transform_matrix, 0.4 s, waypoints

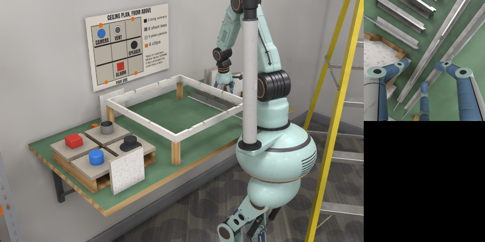R 377 -201 63, -1 -18 -98, -1 98 -18, 59, tips 0 -45 147, 29 17 147, -29 17 147. Base. Camera -790 1264 891, 63 -62 -47, -70 -72 0
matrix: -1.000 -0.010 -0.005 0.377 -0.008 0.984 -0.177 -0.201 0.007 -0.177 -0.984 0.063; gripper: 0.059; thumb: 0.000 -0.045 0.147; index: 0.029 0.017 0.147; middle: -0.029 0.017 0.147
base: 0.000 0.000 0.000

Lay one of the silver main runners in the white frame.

matrix: -1.000 -0.013 -0.005 0.376 -0.012 0.984 -0.177 -0.201 0.007 -0.177 -0.984 0.063; gripper: 0.040; thumb: 0.000 -0.034 0.146; index: 0.022 0.013 0.146; middle: -0.022 0.013 0.146
